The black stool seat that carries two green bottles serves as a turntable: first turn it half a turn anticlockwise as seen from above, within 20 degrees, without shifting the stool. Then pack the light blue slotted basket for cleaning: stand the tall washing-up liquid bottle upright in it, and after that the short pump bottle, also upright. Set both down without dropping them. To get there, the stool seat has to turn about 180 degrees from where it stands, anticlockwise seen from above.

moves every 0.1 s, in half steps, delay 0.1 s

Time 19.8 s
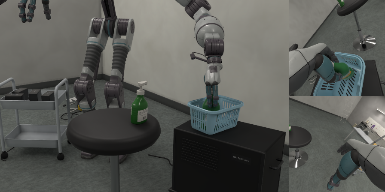C516 R393522607500600501469501405119t521486652i530630654m506630655e311500698 L578615618507600504511495599040t521474654i529413655m506414654e577517746

L500474500t500504500i500494500m500495500
L500450500t500507499i500491499m500492500
L500420500t500509500i500490499m500489500
L498402499t500509500i501491500m500488501
L489392484500496500500t500510500i501491500m500488500
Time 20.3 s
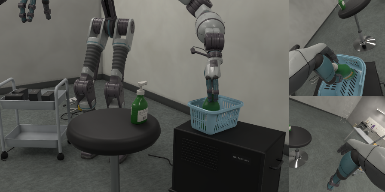C516 R393522607500600501469501405119t521486652i530630654m506630655e311500698 L578600618507600504511496599061t521483653i529401655m506402654e582511749

L474402469500492500500t500510500i500490500m500488500
L457426444499482502500t500510500i500490500m500490500
L442452422499476502500m500494500
L434470410499470502500i500497500
L432472407498470499500
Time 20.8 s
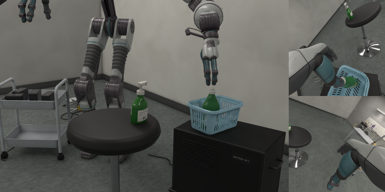C516 R393522607500600500469500405119t521486652i530630654m506630655e312500698 L568584606506600504498496600086t521495653i530389655m506389654e579515739

L431470409498470499500
L432470411496472500500
L432472411496472500500
L432474411497472501500
L430472410497472501500
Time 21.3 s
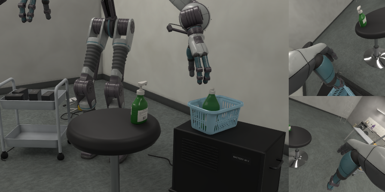C516 R393522607500600500469500405119t521486652i530630654m506630655e311500698 L549577581504600504470498596087t521496653i530389655m506388654e565527716

L432470411498472499500
L431472413498472499500
L432470411496472498500
L432474411496472500500
L432472411496472500500
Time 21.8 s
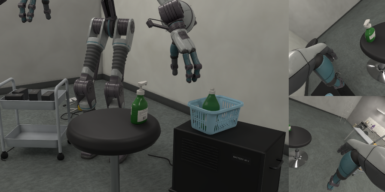C516 R393522607500600500469500405119t521486652i530630654m506630655e312500698 L532570559502600503448499585087t521496653i530389655m506388654e544532690

L432472411497470501500
L432472411498470499500
L432472411498472499500
L432474411496472498500
L434474412496472500500e407452407
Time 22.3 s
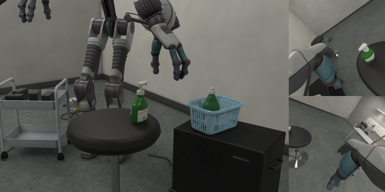C516 R393522607500600500469500405119t521486652i530630654m506630655e312500698 L515563536501600502428499569087t521496653i530389655m506388654e519527665

L432474411496472500500e406440406
L436472413497472501500e403428407
L434476417497472501500e401420413
L448480434498478499500
L463488451498484499500
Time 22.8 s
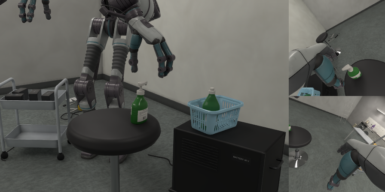C516 R393522607500600501469500405119t521486652i530630654m506630655e312500698 L500557517500600501415499552087t521496653i530389655m506388654e496509643

L483496475498492499500
hold
hold
hold
L500500500
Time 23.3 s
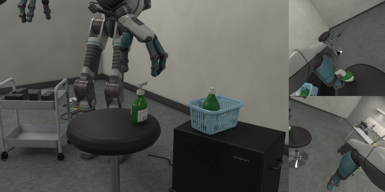C516 R393522607500600501469500405119t521486652i530630654m506630655e311500698 L497556512500600500412500548087t521496653i530389655m506388654e492504639

L499514502500504500500t500496500i500502500m500504500
L498540505500510500500t500494500i500504500m500505500
L497568507500512500500m500505500
L498582505500508500500t500495500i500504500m500505500
L497584501t500496500i500504500m500505500
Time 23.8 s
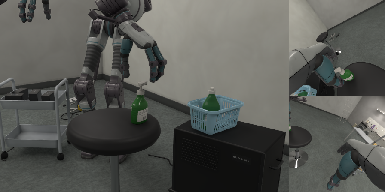C516 R393522607500600501469500405119t521486652i530630654m506630655e311500698 L496565513500600500415500553077t521490653i530392655m506393654e492508642

L500582500498502499500t500496500i500504500m500505500
L500570500t500496500i500504500m500505500
L502552501t500496500i500504500m500505500
L500532500499500502500t500496500i500505500m500505500
L500516500t500496500i500505500m500505500
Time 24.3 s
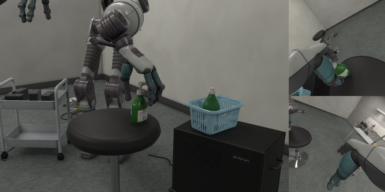C516 R393522607500600500469500405119t521486652i530630654m506630655e312500698 L496583513500600500416500554063t521484653i530399655m506402654e489508641

Lt500496500i500505500m500505500
Lt500496500i500505500m500505500
Lt500496500i500505500m500505500
Lt500496500i500506500m500505500
Lt500496500i500506500m500505500
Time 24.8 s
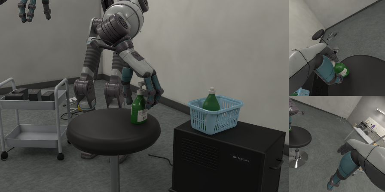C516 R393522607500600501469500405119t521486652i530630654m506630655e312500698 L496583513500600500416500554051t521479653i529406655m506409654e489507641

Lt500496500i500506500m500505500
Lt500496500i500506500m500505500
Lt500496500i500506500m500505500
Lt500496500i500506500m500499500
Lt500496500i500506500
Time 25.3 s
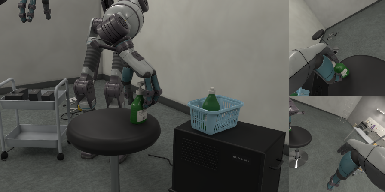C516 R393522607500600501469500405119t521486652i530630654m506630655e312500698 L496583513500600500416500554037t521473653i529416655m506416654e489507641

Li500503499m500502499
Lt501488498i500508498m500506499
Lt502480495i500512496m500508498
L500496500t502479495i500514496m500506498
L500480500t502478495i500516496m500508498
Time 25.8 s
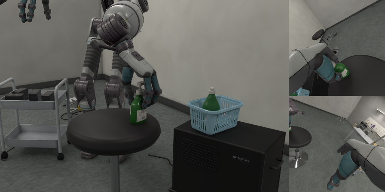C516 R393522607500600501469501405119t521486652i530630654m506630655e312500698 L496583513500600500416500554033t521471653i530417655m506417654e489508641

L501458503
L506432507
L515422520
L535434544
L555458570501498498500e576560560
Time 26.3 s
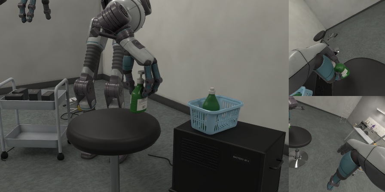C516 R393522607500600501469501405119t521486652i530630654m506630655e312500698 L499568517500600499416501554033t521471653i530418655m505418654e496514646

L571482588
L574490591503496499500
L575496592
L574496591
L575494592501498498500
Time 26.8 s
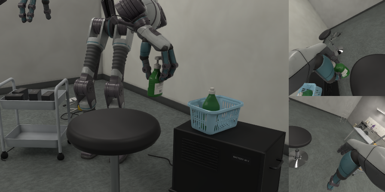C516 R393522607500600501469501405119t521486652i530630654m506630655e312500698 L517565539501600499415501552033t521471653i530418655m505418654e516529665

L575494592e577532579
L575496592503496499500e575526579
L574496591e571520577
L574496591503498499500e568518580
L574494591501498498500e566512584
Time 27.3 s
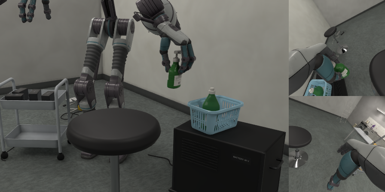C516 R393522607500600501469501405119t521486652i530630654m506630655e311500698 L535564562502600499414502550033t521471653i530418655m505418654e534536686

L575494592e562508584
L575494592503496499500e559504585
L575496592503496499500e556502586
L574496591
L574494591501498498500
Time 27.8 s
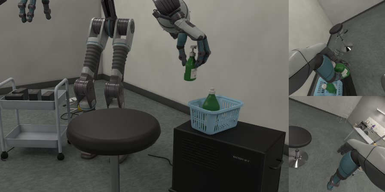C516 R393522607500600501469501405119t521486652i530630654m506630655e312500698 L553562584503600499413503549033t521471653i530418655m505418654e548537708

L574494591503496499500
L574500591
L574506589501498498500e536492592
L573518589501498498500e529492598
L569528587501496498500e519494596
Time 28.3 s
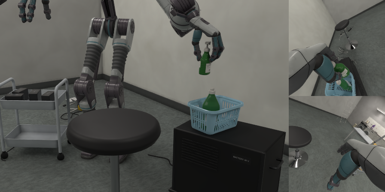C516 R393522607500600501469501405119t521486652i530630654m506630655e311500698 L570562605504600499412504547033t521471653i530418655m505418654e557536732

L565544581e508498591
L560560577501496498500t503478495e501500588
L555574568e494502578
L549582558501496498500e488504567
L539590550e483506554
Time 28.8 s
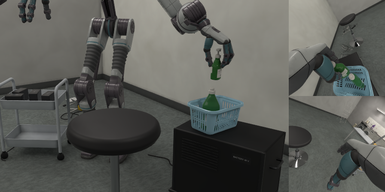C516 R393522607500600501469501405119t521486652i530630654m506630655e312500698 L586578625505600500410504544033t521471653i530418655m505418654e557537752

L531588538499498497500e481508540
L521574527499498497500e484508528
L512552516
L506524507
L501508503
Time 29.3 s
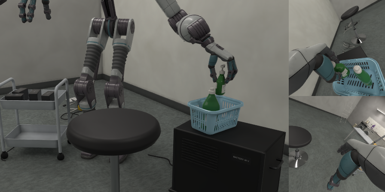C516 R393522607500600501469501405119t521486652i530630654m506630655e312500698 L592594632506600500410505543033t521471653i530418655m505418654e554538759

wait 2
L500498500
L500502500
L497524501503500499500
L497550503503498497500
L497578501503498497500
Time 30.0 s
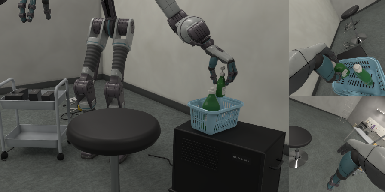C516 R393522607500600500469500405119t521486652i530630654m506630655e312500698 L591597632506600501410505543033t521471653i530418655m505418654e552539758

L498592499e477516488
L498598499e478516486
L499594502e478516486
L499578502
L500558500
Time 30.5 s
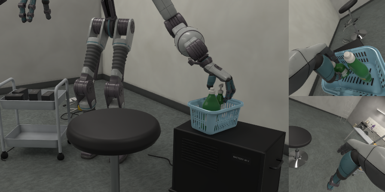C516 R393522607500600501469500405119t521486652i530630654m506630655e312500698 L591620632507600502410505542033t521471653i530418655m505418654e547544754

L498542499
L498534499
L502528501
L500524500
L500516500
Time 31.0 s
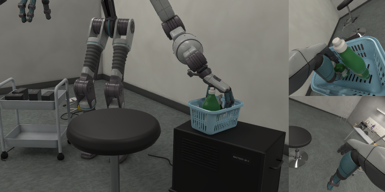C516 R393522607500600501469500405119t521486652i530630654m506630655e312500698 L591631632507600502410506542033t521471653i530418655m505418654e544545752

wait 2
L500504500
hold
Lt501489498i499508498m501504499
Lt499500500i500501500m500501500
L500502500t500501500i500499500m500499500
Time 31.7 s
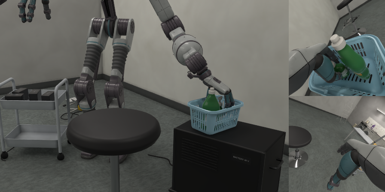C516 R393522607500600501469500405119t521486652i530630654m506630655e312500698 L591631632507600502410506542034t521472653i530418655m506418654e543546752

hold
L500500500t501500500i500499500m500498500
Li500498500
L500486500t500504500i500494500m500494500
L500466500t500507499i500488499m500491500
L500438500t500510499i500488499m500488500e522486514
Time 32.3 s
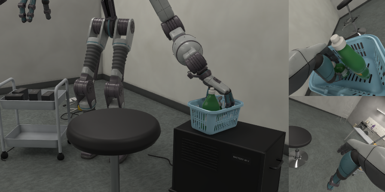C516 R393522607500600501469501405119t521486652i530630654m506630655e312500698 L591629632507600502410506542042t521476654i530413655m505413654e544545753

L501418503t500507500m500491500e529480519
L501402503t500502500e531478518
L499398502
L500398500
L500400500
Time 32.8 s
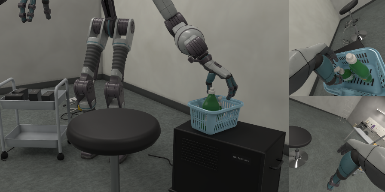C516 R393522607500600501469501405119t521486652i530630654m506630655e312500698 L591607633507600501410506542060t521483653i530402654m505403654e550541758

L504400502e533478506
L510400507
L527402514
L545408522502500501500
L550424524
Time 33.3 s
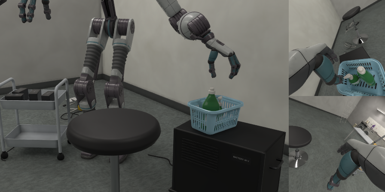C516 R393522607500600501469501405119t521486652i530630654m506630655e312500698 L594583634508600501410506542060t521482653i530402654m505403654e558535761

L543444521e529470515
L529466515
hold
hold
hold
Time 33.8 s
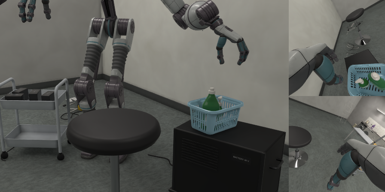C516 R393522607500600501469501405119t521486652i530630654m506630655e312500698 L602572638507600502410506542060t521482653i530402654m505403654e562530763

hold
hold
hold
hold
hold
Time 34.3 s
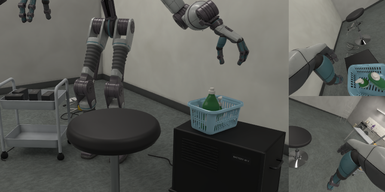C516 R393522607500600501469500405119t521486652i530630654m506630655e312500698 L602572638507600502410506542060t521482653i530402654m505403654e562530763

hold
hold
hold
hold
hold
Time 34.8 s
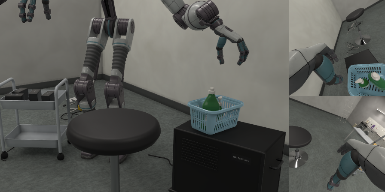C516 R393522607500600501469500405119t521486652i530630654m506630655e312500698 L602572638507600502410506542060t521482653i530402654m505403654e562530763

done
